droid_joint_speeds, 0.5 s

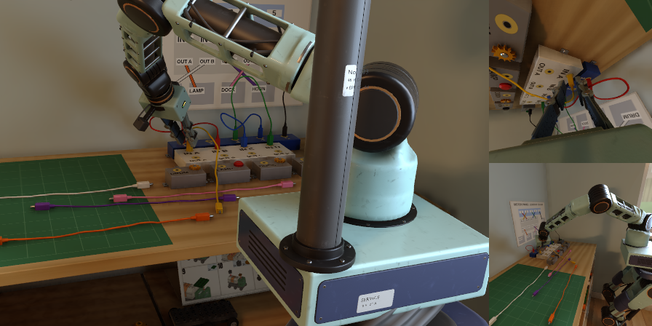R joints -49 68 -52 80 13 29 64, 715 60 73, 47 -47 -74, 71 71 0, 24. Torso joints 350. Base. Camera -597 453 501, 87 -37 -34, -37 -93 6

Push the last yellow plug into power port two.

[0.09, -0.40, 0.17, 0.08, -0.02, 0.20, -0.32, 0.83, 0.000, 0.000, 0.000, 0.000]
